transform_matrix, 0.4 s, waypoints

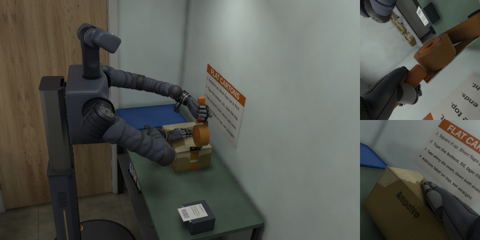R 492 188 78, 39 20 -90, 80 40 44, 28, tips 51 105 74, 27 144 97, 4 154 102, -18 145 97, -40 124 84. L 611 9 361, 96 -24 -12, 26 94 20, 0, tips 15 -59 110, 20 -40 79, 5 -34 76, -7 -28 73, -18 -27 72. Base. Camera 70 -1350 1153, 23 83 -50, 97 -22 8
right matrix: -0.448 0.804 0.391 0.492 0.894 0.402 0.197 0.188 0.001 0.438 -0.899 0.078; gripper: 0.028; thumb: 0.051 0.105 0.074; index: 0.027 0.144 0.097; middle: 0.004 0.154 0.102; ring: -0.018 0.145 0.097; little: -0.040 0.124 0.084
left matrix: -0.061 0.263 0.963 0.611 0.227 0.943 -0.243 0.009 -0.972 0.204 -0.118 0.361; gripper: 0.000; thumb: 0.015 -0.059 0.110; index: 0.020 -0.040 0.079; middle: 0.005 -0.034 0.076; ring: -0.007 -0.028 0.073; little: -0.018 -0.027 0.072
base: 0.000 0.000 0.000

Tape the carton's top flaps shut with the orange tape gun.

right matrix: -0.439 0.821 0.366 0.492 0.899 0.400 0.179 0.185 0.000 0.407 -0.913 0.070; gripper: 0.025; thumb: 0.051 0.104 0.076; index: 0.027 0.140 0.100; middle: 0.002 0.148 0.107; ring: -0.018 0.142 0.101; little: -0.040 0.125 0.083
left matrix: -0.057 0.260 0.964 0.609 0.069 0.964 -0.256 0.046 -0.996 0.051 -0.073 0.362; thumb: 0.013 -0.079 0.095; index: 0.020 -0.035 0.071; middle: 0.006 -0.032 0.071; ring: -0.009 -0.028 0.069; little: -0.016 -0.028 0.068
